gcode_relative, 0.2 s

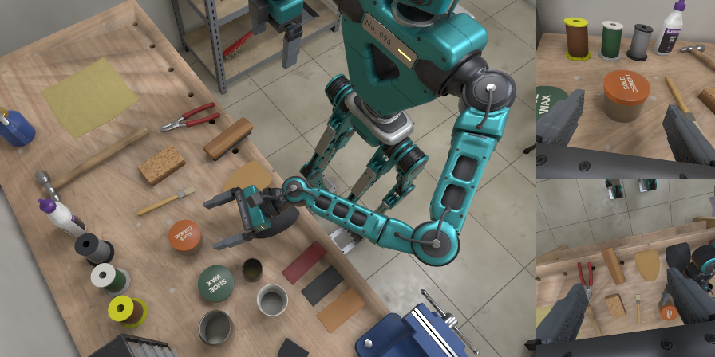R 336 -93 371, 0 0 -100, 2 100 0, 94. L 602 48 77, 88 -32 -34, -34 -94 0, 94. Camera 680 352 925, -26 -35 -90, -81 59 1

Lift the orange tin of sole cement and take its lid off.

T1 G91 G1 X10.8 Y-3.9 Z-5.2 A0.1 B0.8 C-4.0 S94.0
T2 G91 G1 X12.0 Y-5.2 Z-14.1
